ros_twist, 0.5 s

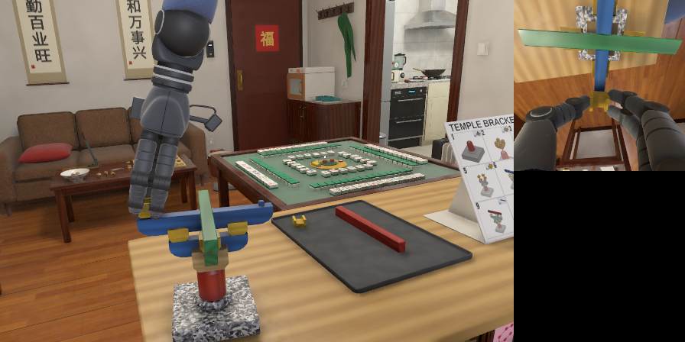R 661 412 228, 1 29 -96, -99 12 3, 27, tips 0 -26 176, 15 24 178, -15 24 178. Base. Camera 61 411 430, 92 -28 -27, -30 -95 -4

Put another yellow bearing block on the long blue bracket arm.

twist: {linear: {x: 0.000, y: 0.000, z: -0.007}, angular: {x: 0.00, y: 0.00, z: 0.00}}
gripper: {position: 0.012}
thumb: {thumb_x: 0.000, thumb_y: -0.005, thumb_z: 0.001}
index: {index_x: 0.000, index_y: 0.003, index_z: -0.001}
middle: {middle_x: 0.000, middle_y: 0.004, middle_z: 0.000}
cmd_vel: {linear: {x: 0.000, y: 0.000}, angular: {z: 0.000}}
